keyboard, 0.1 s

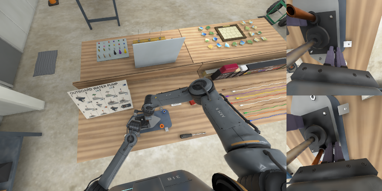R 31 884 154, -3 100 -5, -11 5 99, 9. L -46 885 61, 3 100 4, -8 4 -100, 9. Base. Head -12 69. Camera 966, 0 93 36, 100 0 0

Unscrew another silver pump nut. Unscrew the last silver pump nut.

R> q2 z15 L> q2 z15
